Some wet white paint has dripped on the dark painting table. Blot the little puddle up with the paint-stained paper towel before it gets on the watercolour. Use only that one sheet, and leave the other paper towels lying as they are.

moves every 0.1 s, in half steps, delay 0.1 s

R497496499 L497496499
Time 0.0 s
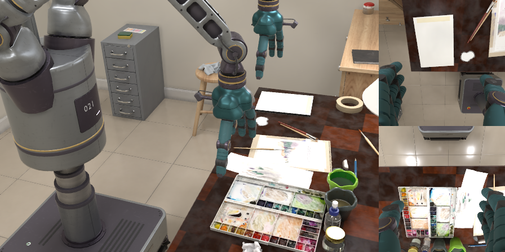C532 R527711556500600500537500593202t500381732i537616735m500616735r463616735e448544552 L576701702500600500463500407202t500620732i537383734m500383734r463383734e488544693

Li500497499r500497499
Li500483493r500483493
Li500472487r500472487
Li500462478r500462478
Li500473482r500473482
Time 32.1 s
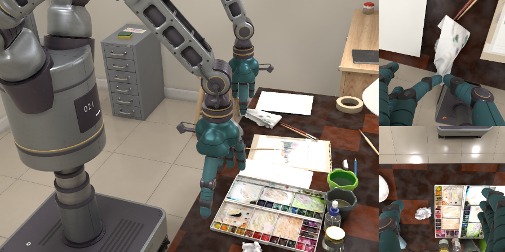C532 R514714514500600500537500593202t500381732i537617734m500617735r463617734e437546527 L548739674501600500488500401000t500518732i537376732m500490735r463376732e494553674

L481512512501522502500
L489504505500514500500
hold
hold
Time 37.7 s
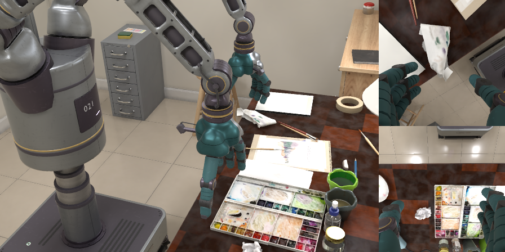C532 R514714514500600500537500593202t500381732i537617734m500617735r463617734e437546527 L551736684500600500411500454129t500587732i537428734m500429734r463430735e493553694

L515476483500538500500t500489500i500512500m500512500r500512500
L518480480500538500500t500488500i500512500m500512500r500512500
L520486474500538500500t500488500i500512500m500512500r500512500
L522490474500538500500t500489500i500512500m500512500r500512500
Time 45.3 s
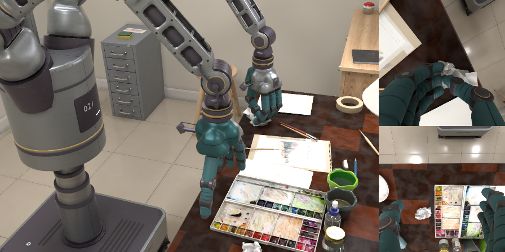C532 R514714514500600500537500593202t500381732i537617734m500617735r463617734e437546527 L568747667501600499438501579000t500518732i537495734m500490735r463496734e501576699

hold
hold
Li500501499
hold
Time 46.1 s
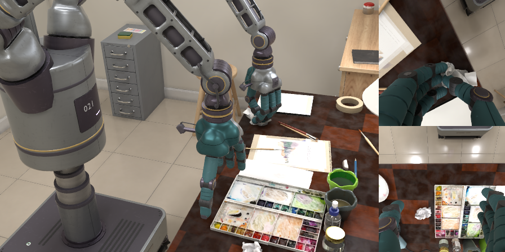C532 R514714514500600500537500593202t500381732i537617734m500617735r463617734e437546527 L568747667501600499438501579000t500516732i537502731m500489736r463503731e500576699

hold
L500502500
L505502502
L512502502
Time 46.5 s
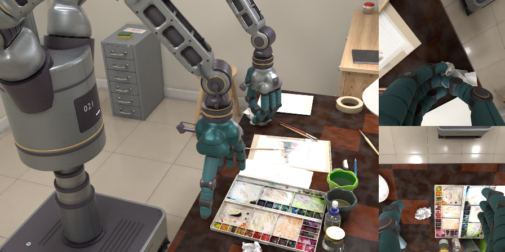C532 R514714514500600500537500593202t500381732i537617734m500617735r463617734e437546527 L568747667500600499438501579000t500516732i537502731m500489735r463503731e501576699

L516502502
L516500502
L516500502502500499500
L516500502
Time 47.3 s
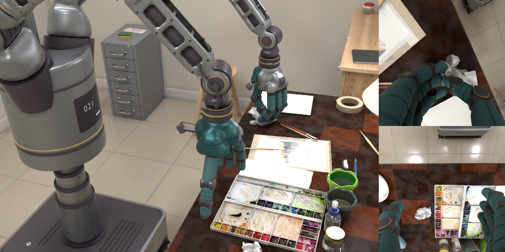C532 R514714514500600500537500593202t500381732i537617734m500617735r463617734e437546527 L574747667500600500438500579000t500516732i537502731m500489735r463503731e502580698

L513492501
L511486500
L506480500
L504476498
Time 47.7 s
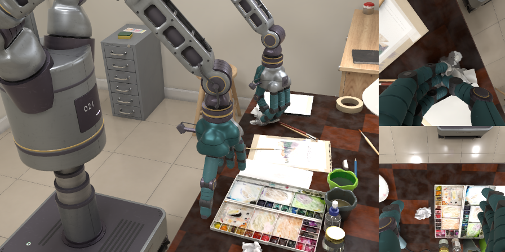C532 R514714514500600500537500593202t500381732i537617734m500617735r463617734e437546527 L577746667500600500438500579000t500515732i537502731m500489736r463503731e502581698

L504476498
L504478498
L504478498
L503478497
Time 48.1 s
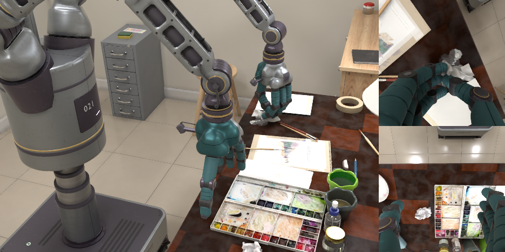C532 R514714514500600500537500593202t500381732i537617734m500617735r463617734e437546527 L578742667500600500438500579000t500515732i537502731m500489736r463503731e501578698

L501476497
L501474497
L499472498
L501472497
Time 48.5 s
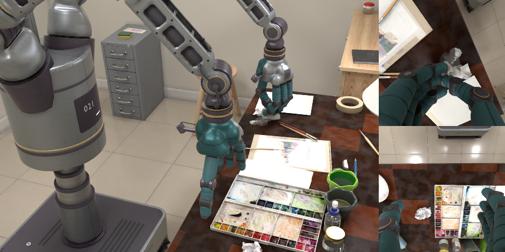C532 R514714514500600500537500593202t500381732i537617734m500617735r463617734e437546527 L579738667501600500438500579000t500515732i537502731m500489736r463503731e501577698

L499474498
L499474498
L499472498
L501470497
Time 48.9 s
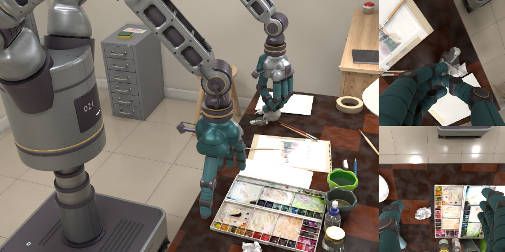C532 R514714514500600500537500593202t500381732i537617734m500617735r463617734e437546527 L579734667500600500438500579000t500515732i537502731m500489736r463503731e500573699

L501470497
L498468496
L497464497
L497460499
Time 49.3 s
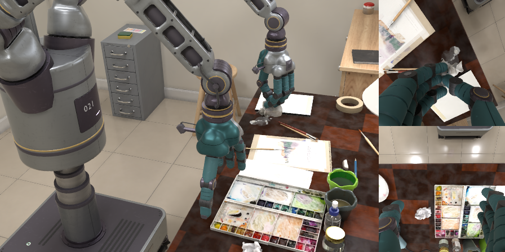C532 R514714514500600500537500593202t500381732i537617734m500617735r463617734e437546527 L580728666501600500438500579000t500515732i537502731m500489736r463503731e499569699

L498460501
L497470499
L497480499
L498488501
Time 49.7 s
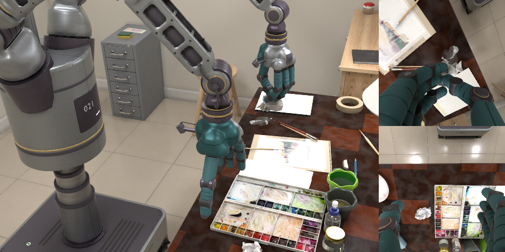C532 R514714514500600500537500593202t500381732i537617734m500617735r463617734e437546527 L580722666501600500438500579000t500515732i537502731m500489736r463503731e497565699

hold
hold
hold
hold
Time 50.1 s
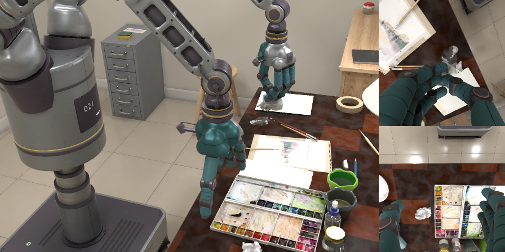C532 R514714514500600500537500593202t500381732i537617734m500617735r463617734e437546527 L580721667500600500438500579000t500515732i537502731m500489736r463503731e497565699

hold
hold
hold
hold
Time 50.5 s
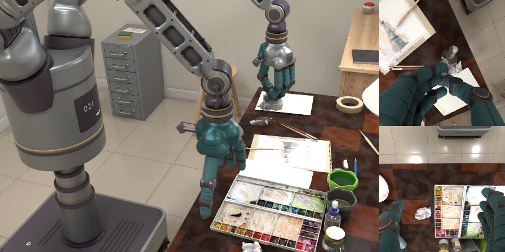C532 R514714514500600500537500593202t500381732i537617734m500617735r463617734e437546527 L580721667500600500438500579000t500515732i537502731m500489736r463503731e497565699

hold
hold
hold
hold
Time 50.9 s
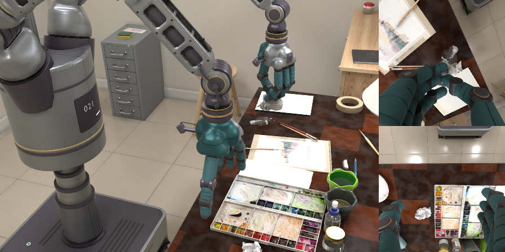C532 R514714514500600500537500593202t500381732i537617734m500617735r463617734e437546527 L580722667500600500438500579000t500515732i537502731m500489736r463503731e497565699

hold
hold
L491496499495488493500
L484498502489478485500
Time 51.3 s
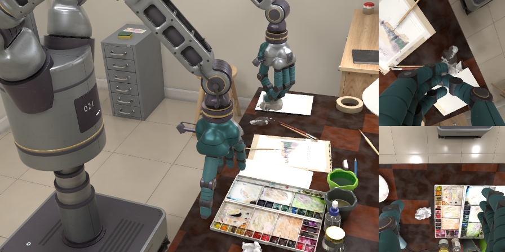C532 R514714514500600500537500593202t500381732i537617734m500617735r463617734e437546527 L580722666501600499436501577000t500515732i537502731m500489736r463503731e497564700

L472500510485472480500
L463498509485472480500
L456500509485470480500
L453504507485470480500
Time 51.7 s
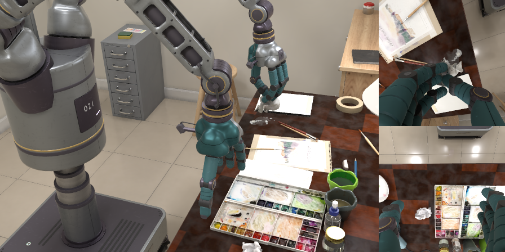C532 R514714514500600500537500593202t500381732i537617734m500617735r463617734e437546527 L575722668514599492425516564000t500515732i537502731m500488736r463503731e492556704

L452508509486472482500
L456512508485472485500
L469518504485472485500
L481526501487472484500
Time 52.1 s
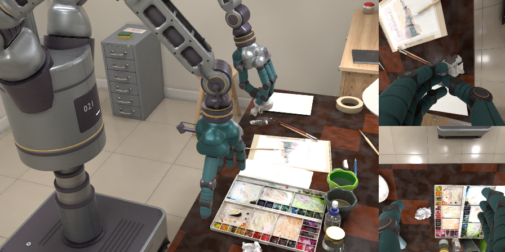C532 R514714514500600500537500593202t500381732i537617734m500617735r463617734e437546527 L567725670532594486416535542000t500515731i537502731m500488736r463503731e488545699

L493528499490478487500
L499524498496486491500
L506518500
L507516495502498499500
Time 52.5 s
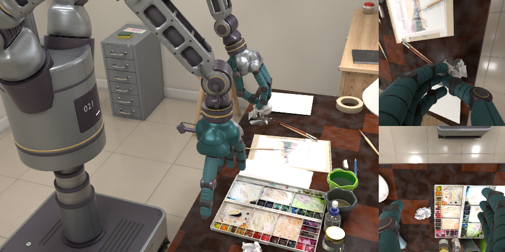C532 R514714514500600500537500593202t500381732i537617734m500617735r463617734e437546527 L567730669540590485415543531000t500515731i537502731m500488736r463503731e491547690

L511514495
L510514494
L508512494500500500500
L505508496
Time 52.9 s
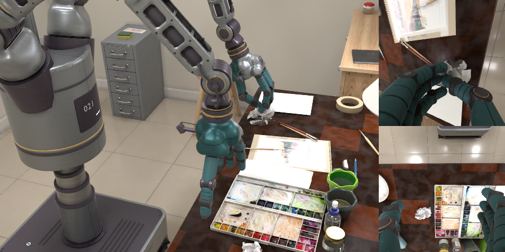C532 R514714514500600500537500593202t500381732i537617734m500617735r463617734e437546527 L570735669540591486415542531000t500515731i537502731m500488736r463503731e493552688

hold
hold
hold
hold
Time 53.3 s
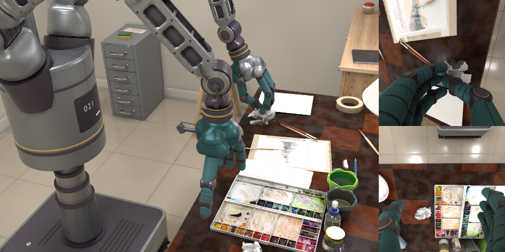C532 R514714514500600500537500593202t500381732i537617734m500617735r463617734e437546527 L570735668540591486415542531000t500515731i537502731m500488736r463503731e494553688

hold
hold
hold
hold
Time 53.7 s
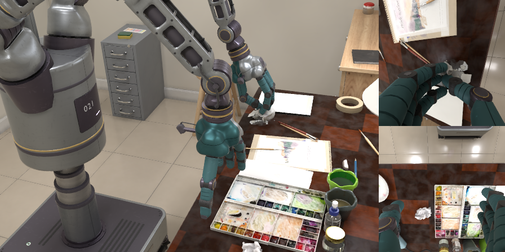C532 R514714514500600500537500593202t500381732i537617734m500617735r463617734e437546527 L570735668540591486415542531000t500515731i537502731m500488736r463503731e494553688

hold
hold
hold
hold
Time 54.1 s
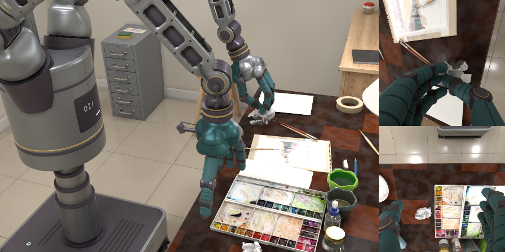C532 R514714514500600500537500593202t500381732i537617734m500617735r463617734e437546527 L570735668540591486415542531000t500515731i537502731m500488736r463503731e494553688

hold
hold
hold
L498498496
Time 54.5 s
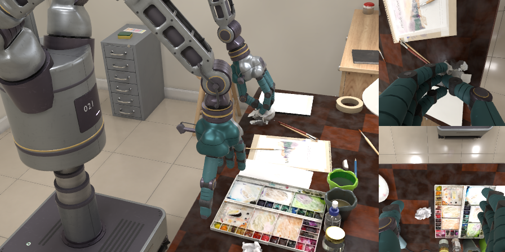C532 R514714514500600500537500593202t500381732i537617734m500617735r463617734e437546527 L570735668540591486415542531000t500515731i537502731m500488736r463503731e494553688

L499500492
L496502486
L498504484
L498506484
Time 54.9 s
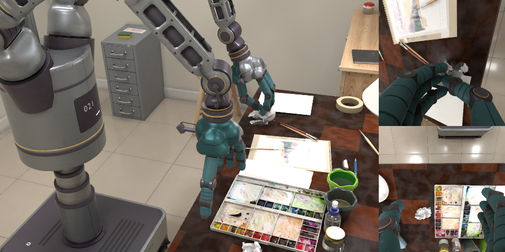C532 R514714514500600500537500593202t500381732i537617734m500617735r463617734e437546527 L570737666540591485415542531000t500515731i537502731m500488736r463503731e494553686

L498510486e510518472
L498514490
L498516494
L499512498
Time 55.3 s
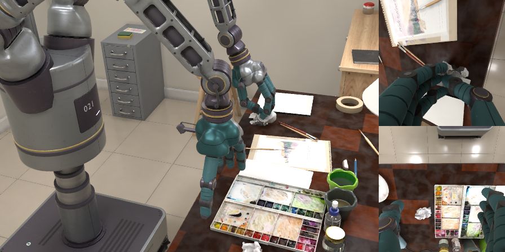C532 R514714514500600500537500593202t500381732i537617734m500617735r463617734e437546527 L570740664540591485415542531000t500515731i537502731m500488736r463503731e496556682

L499506498
hold
L497498499
hold
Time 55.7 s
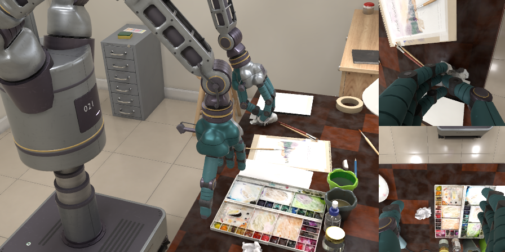C532 R514714514500600500537500593202t500381732i537617734m500617735r463617734e437546527 L570741664540591486415542531000t500515731i537502731m500488736r463503731e497557681

hold
L497496499
hold
hold
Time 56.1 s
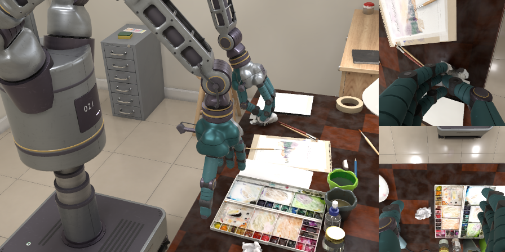C532 R514714514500600500537500593202t500381732i537617734m500617735r463617734e437546527 L570741664540591486415542531000t500515731i537502731m500488736r463503731e497558681

hold
hold
hold
hold
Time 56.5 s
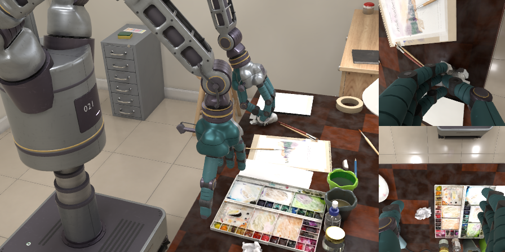C532 R514714514500600500537500593202t500381732i537617734m500617735r463617734e437546527 L570741664540591486415542531000t500515731i537502731m500488736r463503731e497557681

hold
hold
hold
hold
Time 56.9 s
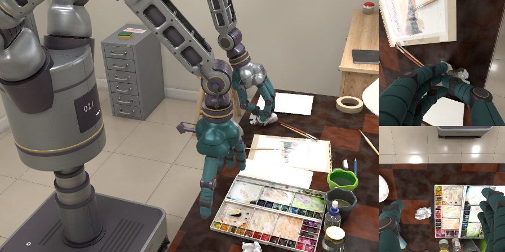C532 R514714514500600500537500593202t500381732i537617734m500617735r463617734e437546527 L570741664540591486415542531000t500515731i537502731m500488736r463503731e497558681

hold
hold
L493496499
L487496499
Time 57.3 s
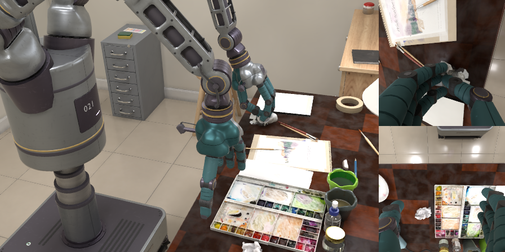C532 R514714514500600500537500593202t500381732i537617734m500617735r463617734e437546527 L570741664540591486415542531000t500515731i537502731m500488736r463503731e497557681

L480496498
L475496497
L473500498
L474504500
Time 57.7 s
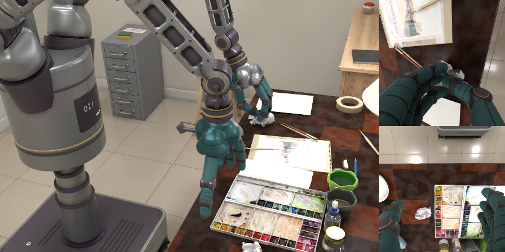C532 R514714514500600500537500593202t500381732i537617734m500617735r463617734e437546527 L566741664540590486415543531000t500515731i537502731m500488736r463503731e496556679

L477508497
L482510499
L489512500
L492514501
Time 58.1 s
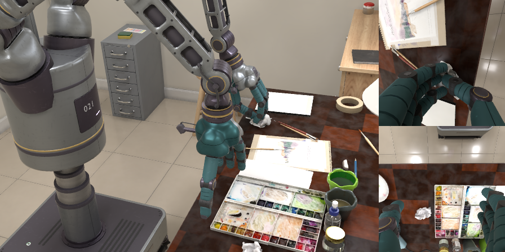C532 R514714514500600500537500593202t500381732i537617734m500617735r463617734e437546527 L563744664540590485415543531000t500515731i537502731m500488736r463503731e497558676

L496512500
L497508499
L497502499
hold
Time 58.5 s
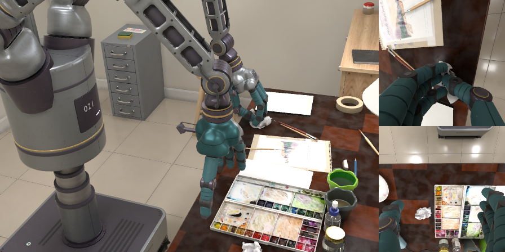C532 R514714514500600500537500593202t500381732i537617734m500617735r463617734e437546527 L562746664540591486415542531000t500514731i537502731m500488736r463503731e498560676

Lt500484493
hold
hold
hold
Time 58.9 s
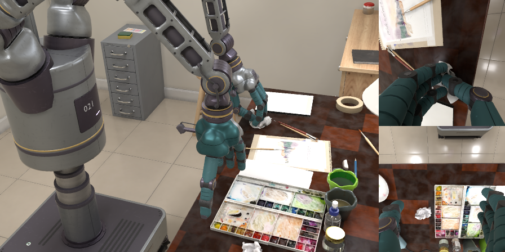C532 R514714514500600500537500593202t500381732i537617734m500617735r463617734e437546527 L562746664540591486415542531000t500514731i537502731m500487736r463503731e498560676

hold
hold
hold
hold
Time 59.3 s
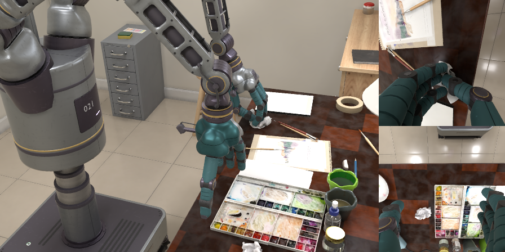C532 R514714514500600500537500593202t500381732i537617734m500617735r463617734e437546527 L562746664540591486415542531000t500514731i537502731m500487736r463503731e498560676

hold
hold
hold
hold
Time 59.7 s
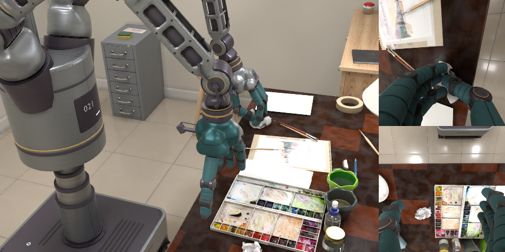C532 R514714514500600500537500593202t500381732i537617734m500617735r463617734e437546527 L562746664540591486415542531000t500514731i537502731m500487736r463503731e498560676

hold
hold
hold
hold
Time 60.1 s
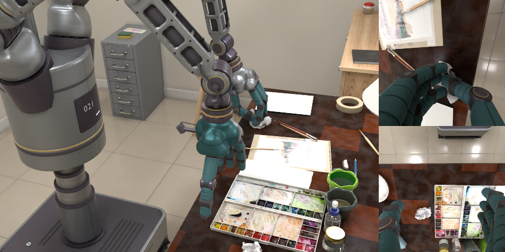C532 R514714514500600500537500593202t500381732i537617734m500617735r463617734e437546527 L562746664540591486415542531000t500514731i537502731m500487736r463503731e498560676

hold
hold
hold
hold
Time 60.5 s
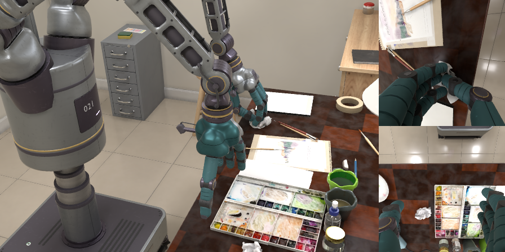C532 R514714514500600500537500593202t500381732i537617734m500617735r463617734e437546527 L562746664540591486415542531000t500514731i537502731m500487736r463503731e498560676

hold
hold
hold
L500492500
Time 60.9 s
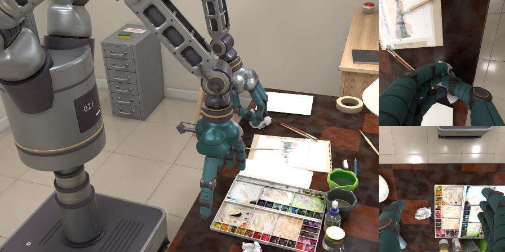C532 R514714514500600500537500593202t500381732i537617734m500617735r463617734e437546527 L562746664540591486415542531000t500514731i537502731m500487736r463503731e498560676

L502488499
L504482498
L504480498
L504478500
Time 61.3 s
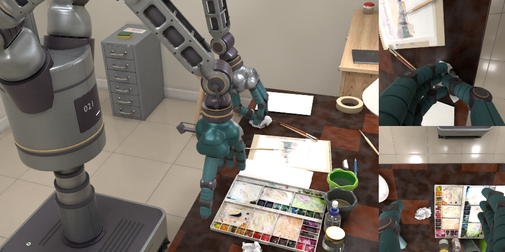C532 R514714514500600500537500593202t500381732i537617734m500617735r463617734e437546527 L563744663540591486415542531000t500514731i537502731m500487736r463503731e497558676

L506478500
L508478499
L508480499
L509480501
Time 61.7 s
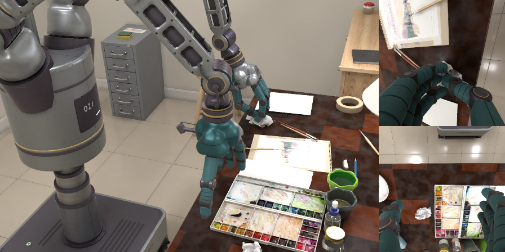C532 R514714514500600500537500593202t500381732i537617734m500617735r463617734e437546527 L565741663540591486415542531000t500514731i537502731m500487736r463503731e496555678

L511478500
L513476501
L515478500
L515480500
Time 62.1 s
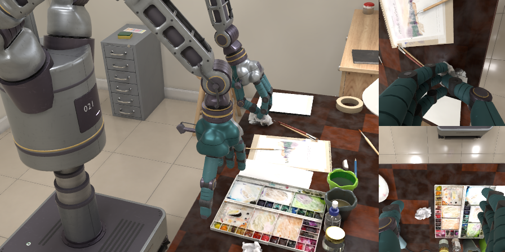C532 R514714514500600500537500593202t500381732i537617734m500617735r463617734e437546527 L568737664540591486415542531000t500514731i537502731m500487736r463503731e495553680

L515480500
L515480500
L518480501
L518482501
